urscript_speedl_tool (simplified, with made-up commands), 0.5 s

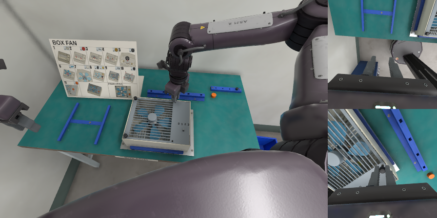R 54 512 382, 0 100 0, 59 0 81, 14. L -377 353 164, 0 100 0, 99 1 -11, 33. Base. Camera 650, 0 85 53, 100 0 0

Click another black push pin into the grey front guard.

right: speedl(in_tool([0.000, 0.000, 0.015, 0.00, 0.00, 0.00]), a=5)
right: rq_move(255)
left: speedl(in_tool([0.000, 0.000, 0.000, 0.00, 0.00, 0.00]), a=5)
left: rq_move(178)
set_base([0.000, 0.000, 0.000])
